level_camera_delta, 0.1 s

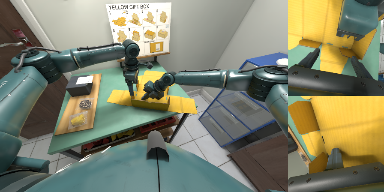R -2 440 392, -59 80 12, 79 60 -12, 0. L -57 365 409, -1 100 -1, -16 -1 -99, 92. Base. Head 6 47. Camera 1215, 0 73 68, 100 0 0

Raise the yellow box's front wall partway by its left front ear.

R499519495497499498505 L496505481501500500501 B500500500
